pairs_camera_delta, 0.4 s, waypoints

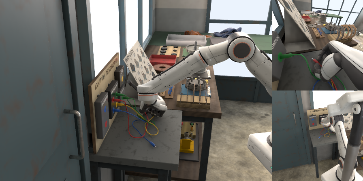R 46 127 1491, -33 67 66, 70 -30 65, 1, tips 25 48 154, 26 80 157, 9 62 105, -14 57 93, -30 56 84. Base. Camera 724, -1 -91 -41

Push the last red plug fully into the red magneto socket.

position x=+0 y=+1 z=+1 rotation rx=+0.0 ry=-0.1 rz=+0.0 grip=-1 thumb thumb_x=+0 thumb_y=+6 thumb_z=-2 index index_x=+1 index_y=-7 index_z=-3 middle middle_x=+0 middle_y=+0 middle_z=-8 ring ring_x=+0 ring_y=+0 ring_z=-7 little little_x=+1 little_y=+1 little_z=-7 | base forward=+0 left=+0 turn_left=+0.0
